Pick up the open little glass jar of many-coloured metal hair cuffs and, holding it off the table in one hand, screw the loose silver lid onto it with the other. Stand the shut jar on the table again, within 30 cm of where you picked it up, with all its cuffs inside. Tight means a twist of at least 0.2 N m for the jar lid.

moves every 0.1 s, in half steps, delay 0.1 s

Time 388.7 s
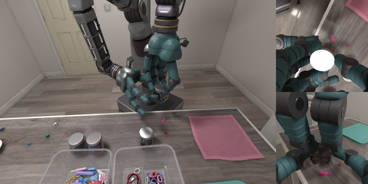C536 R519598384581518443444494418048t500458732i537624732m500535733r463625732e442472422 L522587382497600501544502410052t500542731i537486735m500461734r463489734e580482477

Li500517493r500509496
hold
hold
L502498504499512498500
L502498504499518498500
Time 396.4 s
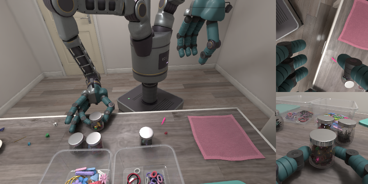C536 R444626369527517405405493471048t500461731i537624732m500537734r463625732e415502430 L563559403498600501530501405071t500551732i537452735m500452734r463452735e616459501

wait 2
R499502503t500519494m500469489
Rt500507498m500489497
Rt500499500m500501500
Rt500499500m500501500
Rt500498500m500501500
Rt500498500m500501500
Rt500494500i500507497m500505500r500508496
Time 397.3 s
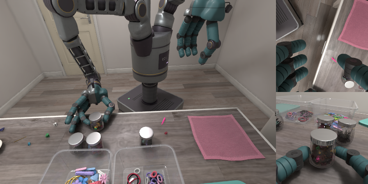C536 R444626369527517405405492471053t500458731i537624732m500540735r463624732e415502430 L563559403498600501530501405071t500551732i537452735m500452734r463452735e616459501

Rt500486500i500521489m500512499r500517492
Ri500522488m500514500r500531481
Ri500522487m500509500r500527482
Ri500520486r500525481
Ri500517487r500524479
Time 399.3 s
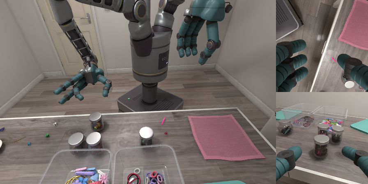C536 R436606395527518405404494472094t500437732i537664707m500560735r463665706e408486442 L563559403498600501530501405071t500551732i537452735m500452734r463452735e616459501

hold
hold
hold
hold
hold
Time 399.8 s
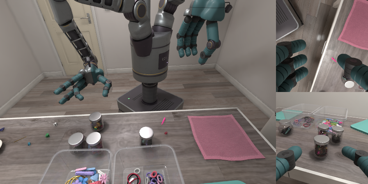C536 R436606395527517405404494471094t500437732i537664707m500560735r463665706e408486442 L563559403498600501530501405071t500551732i537452735m500452734r463452735e616459501

hold
hold
hold
hold
hold
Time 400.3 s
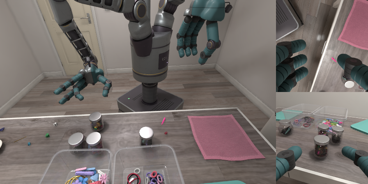C536 R436606395527517405404494471094t500437732i537664707m500560735r463665706e408486442 L563559403498600501530501405071t500551732i537452735m500452734r463452735e616459501

done
